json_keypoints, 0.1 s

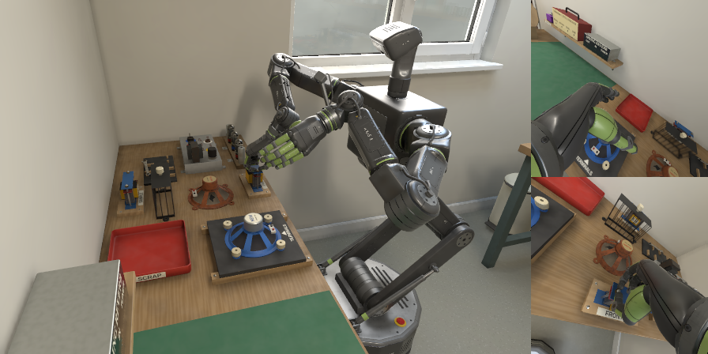R 459 -118 88, 0 0 -100, 99 -17 0, 0, tips 18 36 106, 20 56 108, 7 43 69, -10 41 61, -21 40 55. L 499 173 322, 66 -51 -56, -61 -79 1, 96, tips 15 12 123, 21 -106 124, 4 -106 125, -13 -107 122, -28 -104 102. Base. Camera 751 971 698, -25 -84 -49, -96 28 2
{"right": {"points": [459.7, -117.8, 207.9, 449.5, -116.6, 87.9, 469.2, -119.9, 87.9], "thumb": [18.1, 35.6, 105.5], "index": [19.8, 56.0, 107.9], "middle": [6.8, 43.5, 68.9], "ring": [-9.8, 40.9, 61.4], "little": [-21.2, 40.1, 55.4]}, "left": {"points": [420.0, 233.9, 388.8, 463.7, 126.9, 322.4, 534.1, 219.1, 321.6], "thumb": [15.0, 12.0, 123.1], "index": [21.1, -105.6, 124.2], "middle": [4.0, -106.2, 125.3], "ring": [-12.6, -106.9, 121.5], "little": [-28.2, -104.4, 102.2]}, "base": [0.0, 0.0, 0.000]}

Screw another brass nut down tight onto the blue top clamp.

{"right": {"points": [458.0, -116.8, 205.9, 447.9, -114.6, 85.9, 467.2, -119.9, 85.9], "thumb": [18.3, 43.1, 102.1], "index": [20.7, 47.1, 102.8], "ring": [-9.9, 40.8, 61.3], "little": [-21.0, 40.5, 55.0]}, "left": {"points": [420.1, 233.7, 388.9, 463.7, 126.8, 322.4, 534.1, 219.0, 321.5]}, "base": [-0.1, 0.0, 0.000]}
